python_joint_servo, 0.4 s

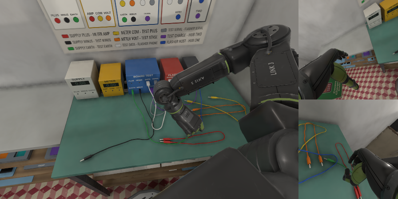R joints 99 55 -128 124 -84 97 48, 263 -327 61, 8 -20 -98, -91 -40 1, 9, tips 17 30 106, 18 64 107, 7 43 74, -10 40 66, -22 39 59. L joints 112 96 -88 142 81 -81 46, 332 326 259, 0 0 -100, -100 0 0, 96, tips 15 12 123, 21 -106 124, 4 -106 125, -13 -107 122, -28 -104 102. Torso joints 462. Base. Head -29 50. Camera 88 -38 577, 57 -32 -76, -49 -87 0
right.servo_j([1.724, 0.952, -2.226, 2.166, -1.469, 1.688, 0.835])
right.gripper.move(0.009)
right.move_thumb(0.017, 0.030, 0.106)
right.move_index(0.018, 0.064, 0.107)
right.move_middle(0.007, 0.043, 0.074)
right.move_ring(-0.010, 0.040, 0.066)
right.move_little(-0.022, 0.039, 0.059)
left.servo_j([1.956, 1.679, -1.533, 2.472, 1.417, -1.411, 0.806])
left.gripper.move(0.096)
left.move_thumb(0.015, 0.012, 0.123)
left.move_index(0.021, -0.106, 0.124)
left.move_middle(0.004, -0.106, 0.125)
left.move_ring(-0.013, -0.107, 0.122)
left.move_little(-0.028, -0.104, 0.102)
torso.move(0.462)
base.move(0.000, 0.000, 0.000)
head.move(-0.510, 0.864)

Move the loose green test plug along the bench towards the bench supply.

right.servo_j([1.652, 1.015, -2.230, 2.181, -1.537, 1.644, 0.862])
right.gripper.move(0.010)
right.move_thumb(0.017, 0.029, 0.106)
right.move_index(0.018, 0.065, 0.107)
right.move_little(-0.021, 0.040, 0.059)
left.servo_j([1.960, 1.675, -1.527, 2.469, 1.424, -1.418, 0.807])
torso.move(0.459)
